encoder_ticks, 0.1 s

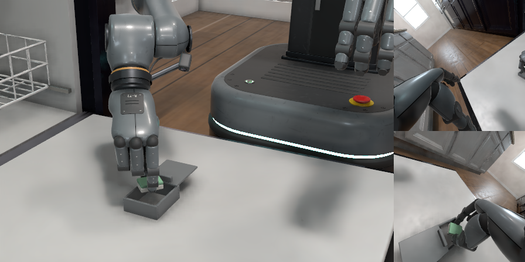R joints 15 29 -38 91 29 -48 7, 565 -118 55, 0 3 -100, 85 53 2, 10, tips 16 28 123, 25 64 125, 6 44 64, -14 42 56. L joints 10 12 -19 127 0 -98 25, 513 166 291, 0 0 -100, -100 0 0, 96, tips 17 13 122, 29 -106 123, 6 -107 125, -18 -107 121. Torso joints 169. Camera 1179 274 473, -81 -40 -42, -45 89 2
2217,2375,1616,3088,2376,1506,2133,10,16,28,123,25,64,125,6,44,64,-14,42,56,2164,2187,1829,3496,2049,930,2334,96,17,13,122,29,-106,123,6,-107,125,-18,-107,121,169

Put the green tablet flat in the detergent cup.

2219,2373,1615,3082,2377,1509,2131,0,18,39,121,24,53,122,6,44,64,-13,42,56,2164,2187,1829,3496,2049,930,2334,96,17,13,122,29,-106,123,6,-107,125,-18,-107,121,169
